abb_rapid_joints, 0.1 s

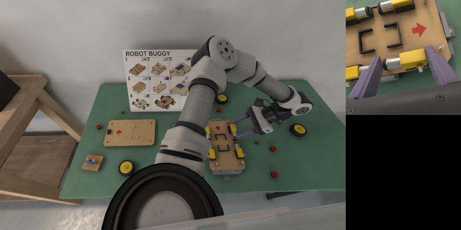R joints 21 105 119 92 68 104 -8, 526 -322 82, 6 68 -73, 100 -9 0, 62. Torso joints 652. Base. Head -7 54. Camera 242 -9 634, 58 -7 -81, -13 -99 0
MoveAbsJ [20.7,105.0,119.1,91.6,67.6,104.0,-8.3], vmax, fine, tool0;
g_MoveTo 62.3;
Set_torso [652.4];
Set_base [0.0,0.0,0.0];
Set_head [-7.4,54.3];

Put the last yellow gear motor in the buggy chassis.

MoveAbsJ [20.3,104.9,119.3,92.0,67.9,103.7,-8.3], vmax, fine, tool0;
g_MoveTo 59.3;
